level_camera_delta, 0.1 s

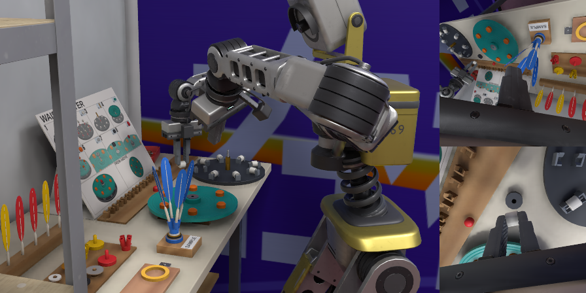R -108 501 1578, -1 100 0, 85 1 52, 17. L -7 291 1070, -12 82 56, -71 33 -63, 0. Base. Camera 582, 0 28 96, 100 -1 0

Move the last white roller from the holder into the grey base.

R528504550500516499484 L500500500500500500500 B500500500
